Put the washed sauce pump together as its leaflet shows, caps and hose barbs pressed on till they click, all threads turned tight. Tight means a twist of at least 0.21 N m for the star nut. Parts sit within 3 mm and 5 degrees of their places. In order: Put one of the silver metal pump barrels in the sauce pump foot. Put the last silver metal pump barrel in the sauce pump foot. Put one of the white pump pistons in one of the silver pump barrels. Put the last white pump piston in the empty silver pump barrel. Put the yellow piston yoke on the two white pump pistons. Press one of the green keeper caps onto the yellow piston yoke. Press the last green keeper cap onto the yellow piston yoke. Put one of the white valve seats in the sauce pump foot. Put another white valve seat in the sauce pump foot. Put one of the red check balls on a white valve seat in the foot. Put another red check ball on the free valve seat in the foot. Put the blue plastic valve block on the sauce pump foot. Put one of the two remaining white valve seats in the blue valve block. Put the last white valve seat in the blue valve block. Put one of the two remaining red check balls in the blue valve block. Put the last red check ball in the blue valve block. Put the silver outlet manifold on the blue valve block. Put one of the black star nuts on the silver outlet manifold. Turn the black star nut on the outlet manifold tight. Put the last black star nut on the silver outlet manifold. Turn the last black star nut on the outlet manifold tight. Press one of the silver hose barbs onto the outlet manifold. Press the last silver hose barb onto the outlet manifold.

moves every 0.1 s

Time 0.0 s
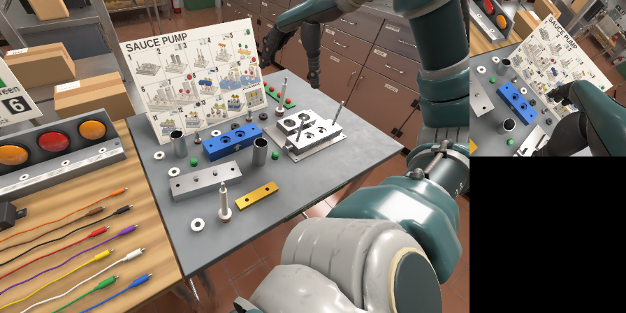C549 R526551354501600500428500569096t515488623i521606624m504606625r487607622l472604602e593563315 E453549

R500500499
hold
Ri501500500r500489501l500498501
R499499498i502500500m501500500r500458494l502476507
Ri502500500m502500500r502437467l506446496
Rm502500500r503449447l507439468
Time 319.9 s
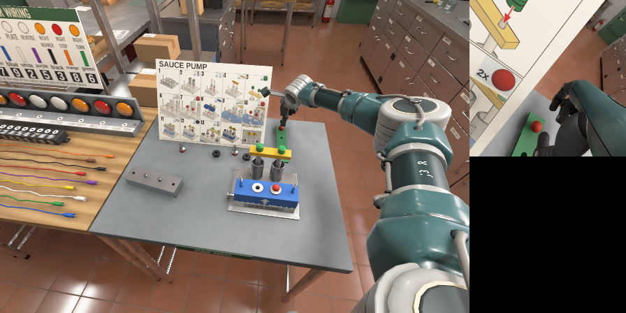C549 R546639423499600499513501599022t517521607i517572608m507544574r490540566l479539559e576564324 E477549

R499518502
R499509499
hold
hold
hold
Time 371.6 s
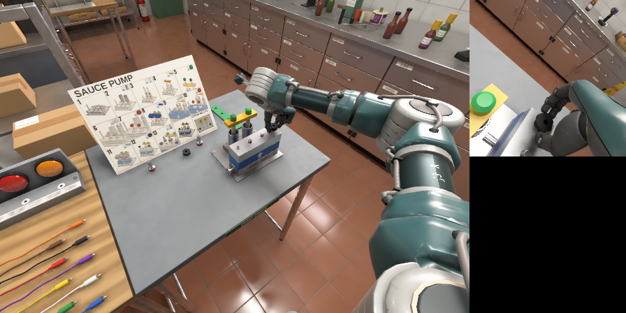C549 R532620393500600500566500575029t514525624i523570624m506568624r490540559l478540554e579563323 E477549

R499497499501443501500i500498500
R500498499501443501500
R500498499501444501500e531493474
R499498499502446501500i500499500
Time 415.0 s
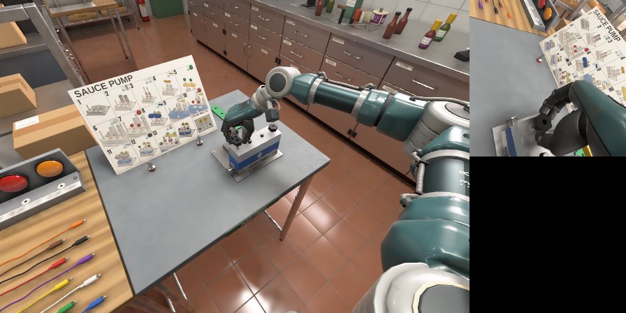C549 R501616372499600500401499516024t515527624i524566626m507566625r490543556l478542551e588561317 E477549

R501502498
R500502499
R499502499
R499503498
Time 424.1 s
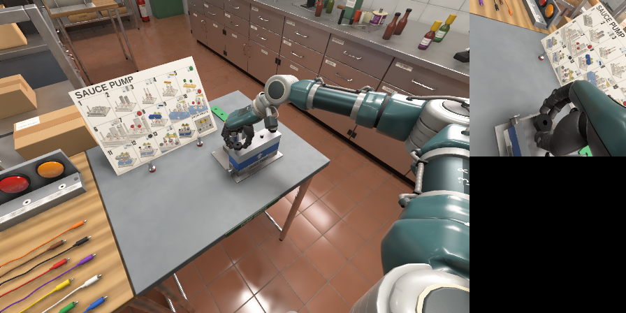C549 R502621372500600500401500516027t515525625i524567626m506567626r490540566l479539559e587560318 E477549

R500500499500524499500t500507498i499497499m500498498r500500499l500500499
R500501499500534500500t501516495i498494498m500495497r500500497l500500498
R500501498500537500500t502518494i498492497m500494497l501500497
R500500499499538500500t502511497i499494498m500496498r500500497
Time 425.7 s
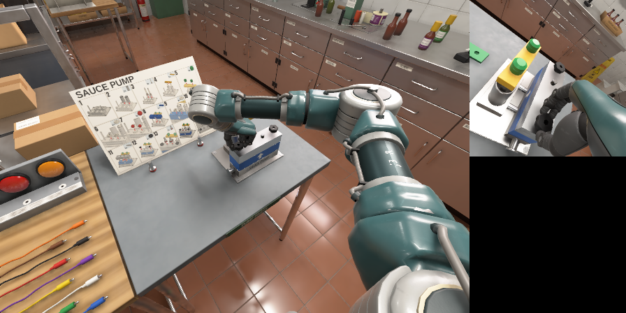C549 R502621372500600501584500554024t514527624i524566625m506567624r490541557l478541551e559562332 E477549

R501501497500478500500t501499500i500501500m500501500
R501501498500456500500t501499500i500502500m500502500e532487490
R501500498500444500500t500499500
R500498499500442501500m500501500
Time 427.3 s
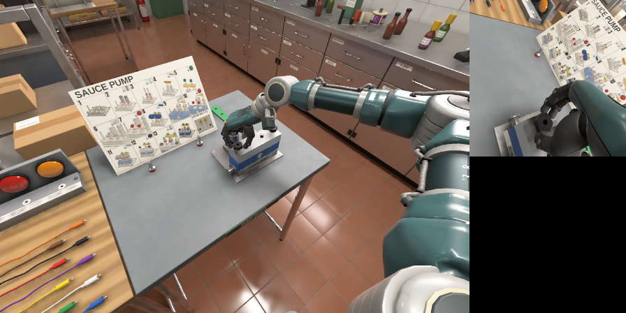C549 R502621372500600500403500523030t515524624i524569625m506569625r490540563l478540557e588557317 E477549

R499499498500498500500t500504500i500496500m500496500
R500499499500517500500t500504499i500499500m500499499
R500500499500530499500t501514496i499495498m500495497r500500498l501501498
R500500498500536499500t503523493i498491497m500490496r500500497
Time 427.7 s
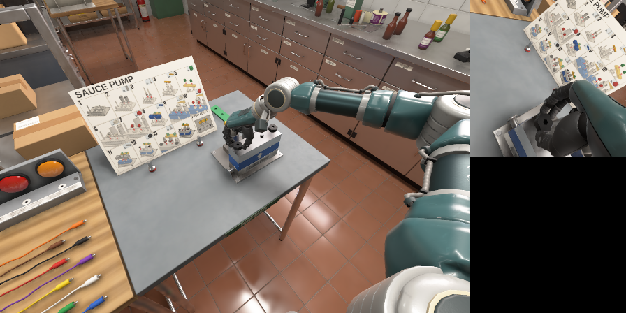C549 R502621372501600500410501543024t515527624i524566625m506567624r490540565l479539558e589556317 E477549

R499500499500537499500t503523493i498489497m500488496l501501497
R499500499500537500500t503524492i498488497m500488496r500500497
R499500499500538500500t503524491i498487496m499487495r500500497l500500498
R500500499499542500500t503523492i499489497m499489496r500500497l500500498
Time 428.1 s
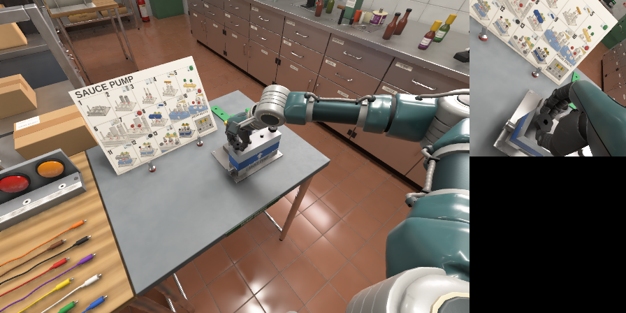C549 R502621372500600500438500578023t515528624i523566625m506566625r490540562l479540556e590555316 E477549

R500500499499546499500t502521493r500500497l500500498
R500501499500551499500t502520494i499490497m500490496l500501498
R500501499500555499500t501518494i498491497m500491496r500501497l500501498
R500501499499558499500t501516495i498493498m500493497l500501498
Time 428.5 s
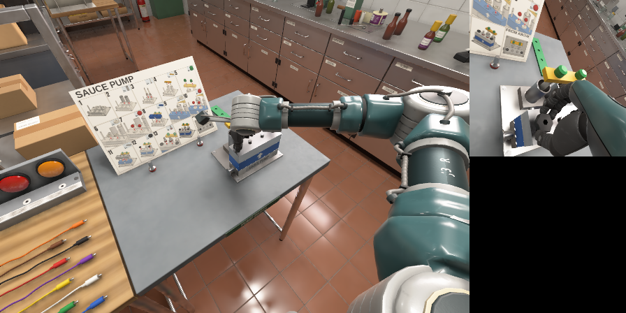C549 R502621372499600500511500599023t515527624i524566625m506566624r490541558l479541553e581558323 E477549

R500501498499558499500t501515496m500493498l500501498
R500501498499558499500m500494498r499501499e452508521
R500502497498558499500t502517495e452503518
R500501497498544499500t501509498i500497499m500497499r500501500e462496513
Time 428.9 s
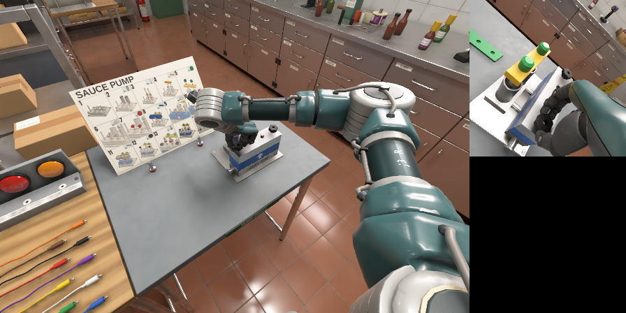C549 R502621372499600501573500568023t515527624i523566625m506566624r490542557l478542551e563561331 E477549

R500501497499522499500t500499500i500501500m499500500r501499500l500500501
R500501497499492500500m500501500
R500501498500466500500t500498500i500501500m500501500
R501500498500448500500i500501500m500502500e540492486
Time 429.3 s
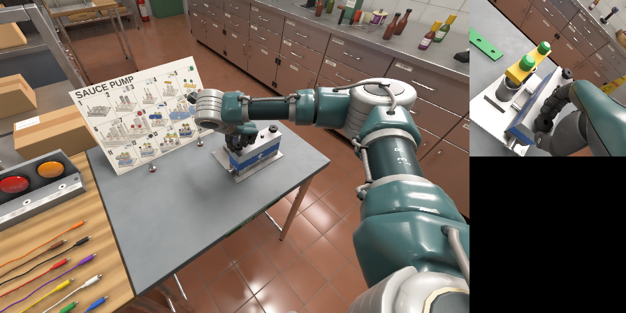C549 R502622372500600500573500569027t515525624i524567625m506567624r491541557l478542552e563559331 E477549

R500499499501442501500i500501500m500501500
R499498499500441501500e549492477
R499499499501441501500
R499498499501443501500e539493476
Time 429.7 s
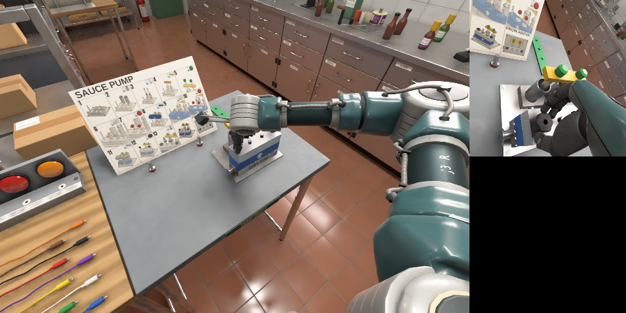C549 R502621372501600500492500600029t515524624i524569625m506568625r491541557l478542552e580556323 E477549

R499498499501448501500i500499500
R498498499501452501500t500499500r500500502l500499501e522492485
R499498499501457502500
R499497499500461502500
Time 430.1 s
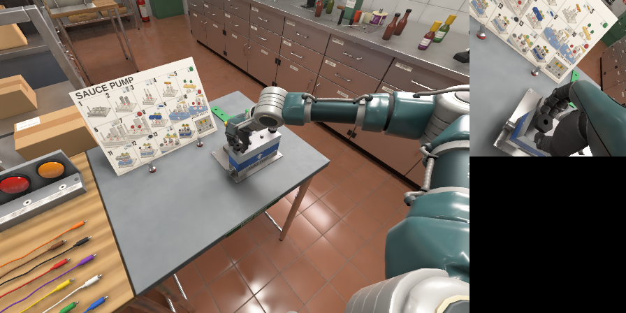C549 R502622371501600500434501575029t515524624i524568625m506568625r491541559l478541553e589554317 E477549

R499498499500464502500
R499498500501464502500
R499498500501465502500
R499498499501465501500
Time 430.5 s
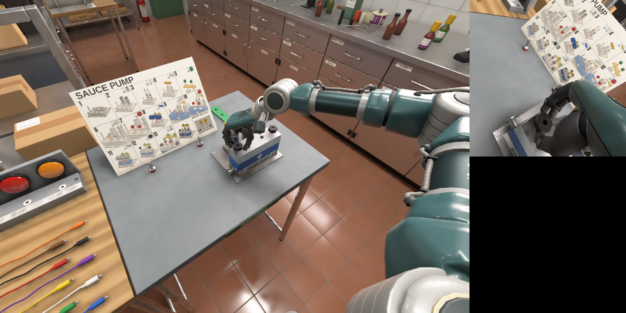C549 R502622372501600499409501541030t515524624i524568625m506568625r491541559l478541553e589555317 E477549

R499498498501472501500e494515504
R499499498501484501500
R500500498500495500500i500501500m500501500r500500501l501500501
Rr500500502
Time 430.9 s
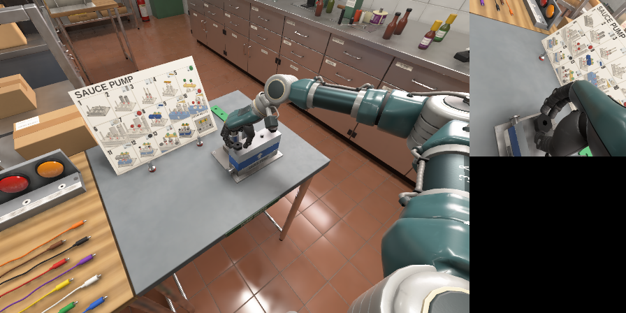C549 R502621372500600500401500516030t515524624i524568625m506569625r491541559l478541554e587558318 E477549

Rr500499503l500500502
Ri500501500m500501500r499498503
Rr499499503
Rm500501501l500500502
Rr500500502
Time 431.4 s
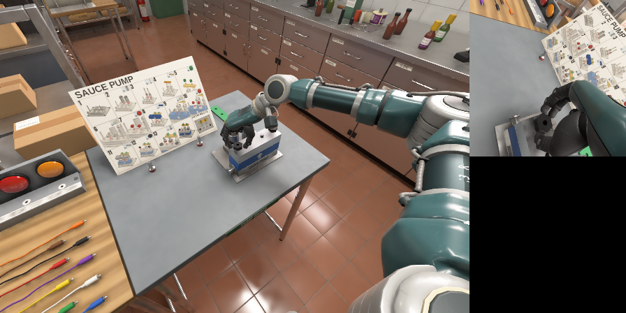C549 R502621372500600500401500516031t515524624i524570625m506570625r490539564l478541556e587558318 E477549

Ri500501500r500500502
Rl500500501
Rr500501501l500500501
Rr500501501l501498503
Rt500501501i500499501m500497500
R499500499500501500500t500504501i500496501m500495500
R499500499500504500500t500504500
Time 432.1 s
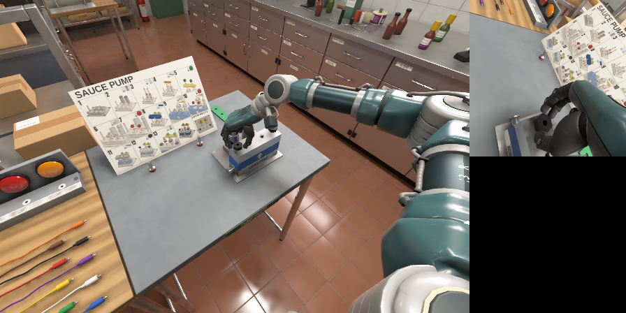C549 R502621372500600500401500516029t515524625i524569626m506568626r490540566l479539560e587558318 E477549

R499500499500515500500i500498499m500499499
R500500498500527499500t501509497i499497498m500497498r500500498l500501498
R500500498500535499500t501514496i499494498m500494497r500500497l501500497
R499500498500536500500t502518495i499491498m500491497l501500497
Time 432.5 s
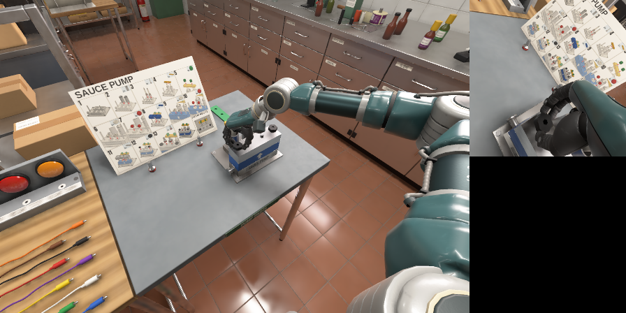C549 R502622372501600500409501540025t515527624i524567625m506567625r490540565l479539559e590556316 E477549

R499500499500537500500t503524492i498487496m500488495r500500497l501500497
R499500499499537500500t504525491m500488495r500500497
R499500499499540499500t504525492m499487496l500500498
R499500499500545499500t504524492i499488497m499488496r500500497l500500498
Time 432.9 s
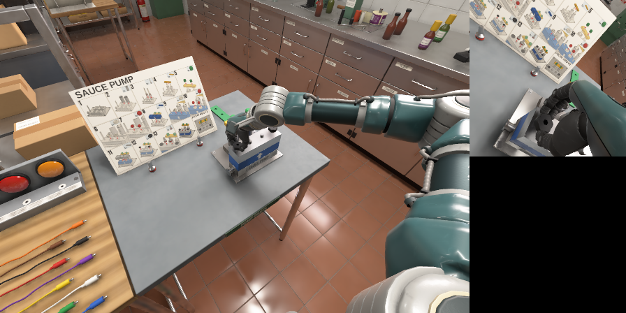C549 R502622372500600499446501584023t515528624i523566625m506566624r490540561l479539555e589556317 E477549

R499500499500549499500t503523493i499489497l500500498
R499501498500554499500t503521494i499491498m500491497r500501497l500501498
R499501498499557499500t503519495i498492498m500492497l500501498
R499501498499559499500t502516495i498493498m500493497e456506524
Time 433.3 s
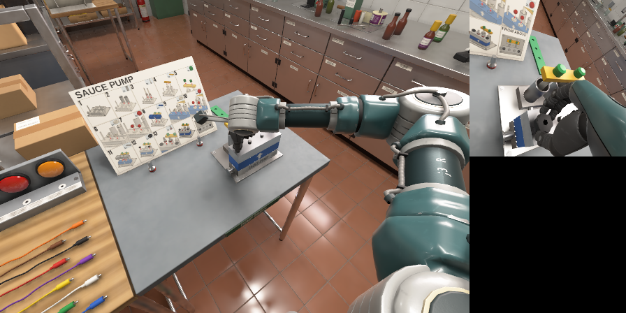C549 R502621372500600500515500599023t515527624i524566625m505565625r490540558l479540553e578559325 E477549

R499502498499559499500t502515496i499494499m500494498r500501499l500501499
R499502497498558498500t502514496l500501499e451507519
R499502497498550499500t502508498i499497499m500496499e460499514
R499502497498529499500t501501500i500499500m500499500r500499500l500499500
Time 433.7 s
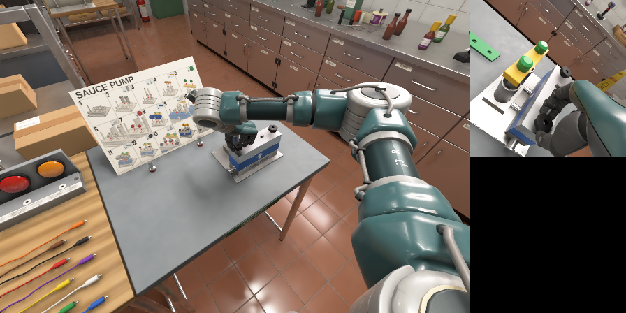C549 R502621372499600501576500566024t514527624i524566625m505566625r490541557l478541551e560560332 E477549

R499501497499502499500t501499500i500501500m500501500
R500501498499472500500t501498500i500501500
R500501499500452500500t500498500i500502500m500502500e537490488
R500499499501444501500t500498500i500502500
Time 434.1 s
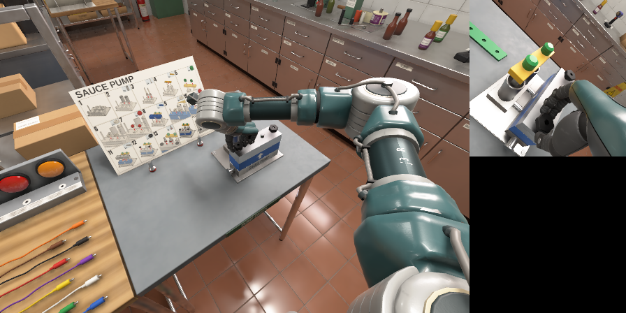C549 R502622372500600500562500578028t515524624i524568625m505567625r491540557l478540552e566558330 E477549

R500499498501442501500t499499500i500501500
R500499499500441500500t500499500m500501500r500500502l501500502e548496475
R500498499501443500500i500501500r500500504l501500503
R499498499501447501500m501501500r500499504l500499503e534494478
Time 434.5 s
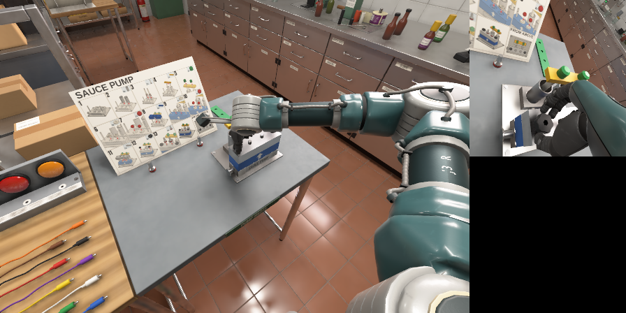C549 R502622372501600500488501599031t515523624i524569625m505569625r491540559l479540553e582556322 E477549

R499499498500451501500m501501500r499501504l500499505e525491483
R499498499500456501500r499501504
R499498500501461502500l501500504
R500499500501463502500r500500502
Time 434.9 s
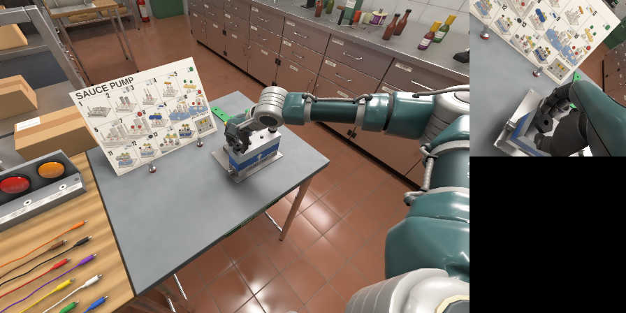C549 R501623371501600499432501573032t515523624i524570625m506570625r490541564l479539558e589554317 E477549

R500498500500464502500r500500502
R499498500500465501500
R499499499501465501500
R499499499501469501500t500503500i500496500m500497500e493514505
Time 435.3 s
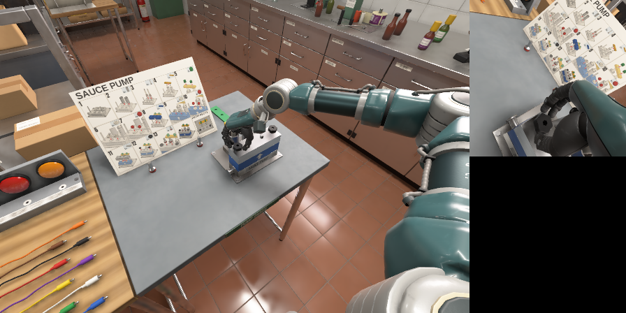C549 R502623372501600500405501532032t515523624i524570625m506570625r490541566l479539560e588555317 E477549

R499499498500482501500t500504500i500495500m500495500
R499499498500498500500t500504500
R500498498500516500500t501504499m500499499
R500499498500530499500t501514497i499495498m500496498r500500498l500500498
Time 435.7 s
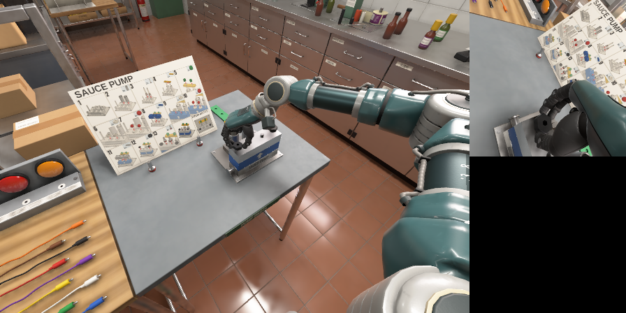C549 R502621372500600500403500526026t514525624i524566626m506567625r490541566l479539560e588556317 E477549

R500500498500536499500t503522493i498490497m499491496r500500497
R500500499500536499500l501500497
R500500499500536500500t503521493i498489497m500489496r500500497
R499500499500537500500t502519494m500490496r500500497l501501497
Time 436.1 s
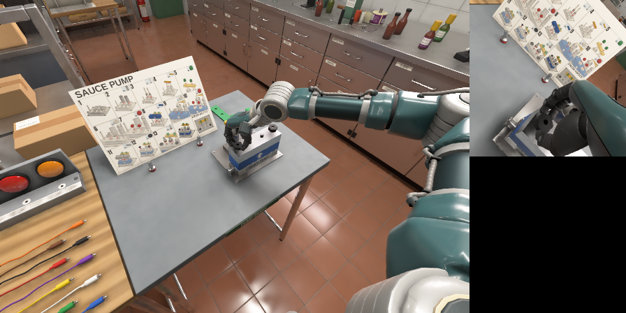C549 R502622372501600500427501568023t515528624i524566625m506566625r490541563l479539557e590554316 E477549

R499500499500541500500t501513497i498492498m500493498
R499500499500546499500t501513496r500500497l500500498
R500500499499551499500t502515496l500500498
R500501499499555499500t502516495i499491497m500492497r500501497l500500498
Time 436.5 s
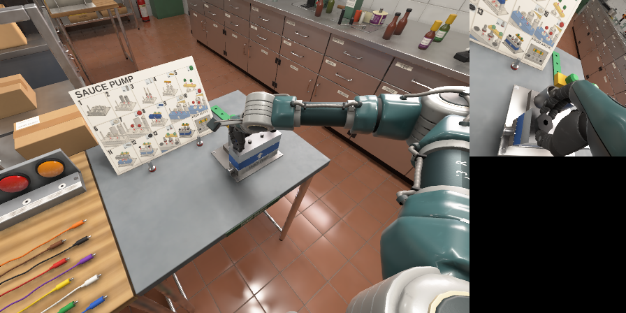C549 R502621372500600500480500598024t515527624i523566625m506566625r490540559l479540554e584556321 E477549

R500501498499557499500m500493497l500501498
R499501498499558499500r500501498
R499501498499559499500
R499501497499559499500t502519495m500492498r500501499l500501499e451509518
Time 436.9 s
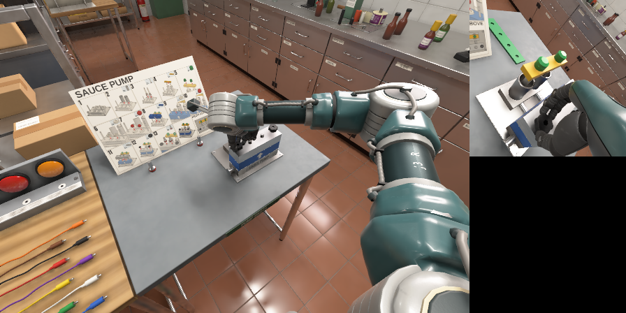C549 R502621372499600500548500588023t515527624i524565625m506566624r490541557l479541552e568560329 E477549

R499501497499546499500t501510498i499496499m500496499e464501512
R499501497499523499500t501500500i500500501m500499500r500500501l500500501
R500501498499494500500t500498500i500501500m500500499r500499501l500499501e500488501
R500501498499468500500t500498500i500501500m500501500
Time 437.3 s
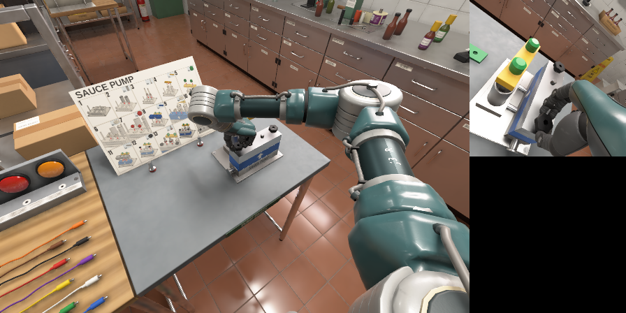C549 R502621372500600501582499557026t515526624i524567625m506567624r490542558l478541552e559559332 E477549

R500500498500450501500i500501499m500501500
R500499499501443501500m500501500
R500498499501441501500
R499498499501441501500e546494475
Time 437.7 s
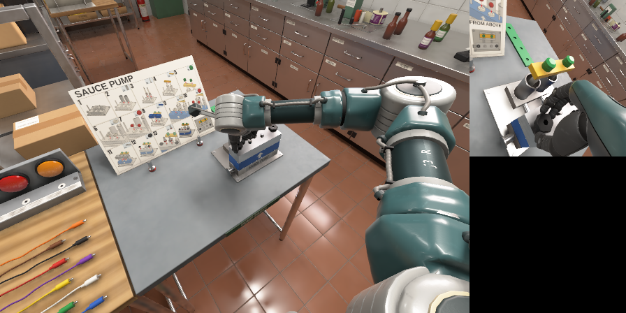C549 R502621372500600500533500594028t514525624i524568625m506568624r490541558l478540552e575556326 E477549

R499498499501443501500
R499498500501448501500
R500499499501452501500
R499498500501456502500e516496489
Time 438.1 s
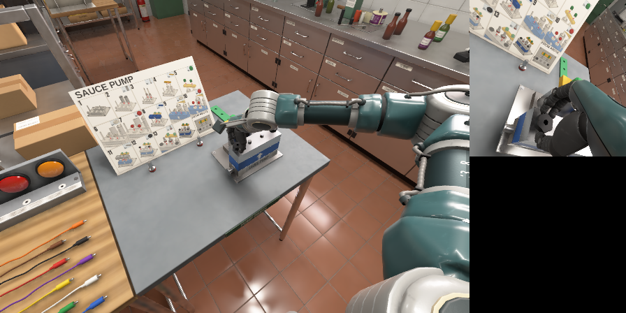C549 R502622372501600499452501588028t514525624i524568625m506568624r490541558l478540552e588555318 E477549

R499498499501460502500
R499497500501463502500
R500498499501464501500
R499498500501464501500
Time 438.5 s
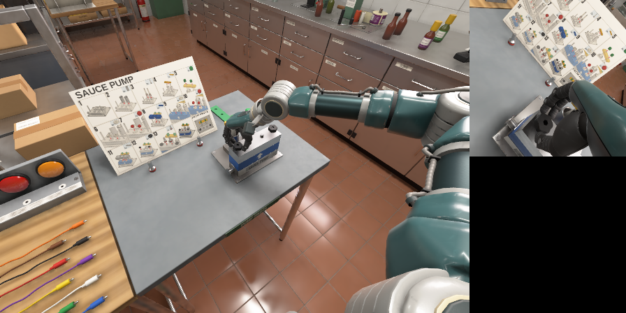C549 R502622372501600500417501556029t514524624i524568625m506568624r490541558l478540552e590554316 E477549

R499499499500464501500r500500501
R499498499500472502500e494516504
R499498498500485502500
hold
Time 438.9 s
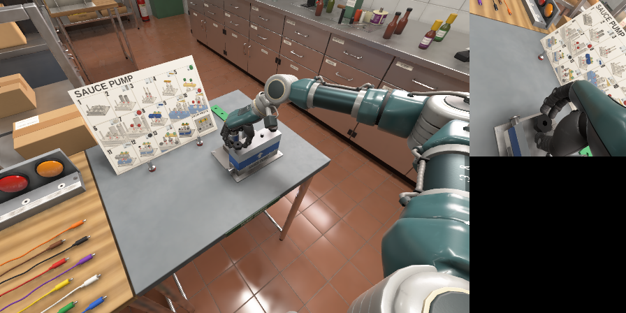C549 R502621372499600499401500516029t514524624i524568625m506568624r490541559l478540552e587558318 E477549

hold
Ri500501500l501500501
R499500499t501502500i499499501m500499501r500499508l501499507
R499501499501501499500t501504500i499497501m500497501
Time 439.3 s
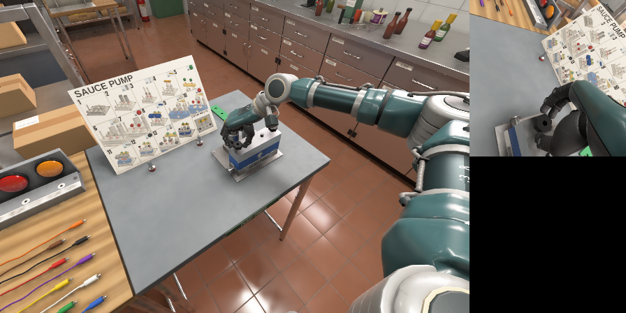C549 R502621372499600499401499516029t514524624i524568625m506568624r490541559l478540553e587558318 E477549

R499501499501505499500t500499501
R500500499500517499500t501506499i500498499m500498499r500500501
R501500499499530499500t502520495i499493498m500494497r500500497l500500498
R501500498500536499500t503529490i498489496m500489495
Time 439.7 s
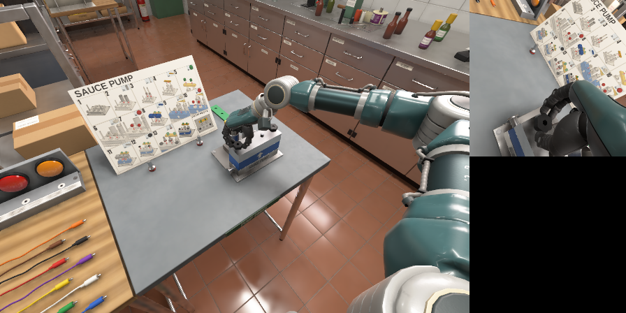C549 R502621372501600500405501531026t515526624i524567625m506566625r490540566l479539559e589556317 E477549

R499500498500537500500t502520493i498490497m500492497r500500497l501500497
R499500499500537500500t503521493i498487496m500490496r500500497l501501498
R499500499500537500500m500490497r500500497l501501498
R499500499500541499500t504520494i498488497r500500497l500500498
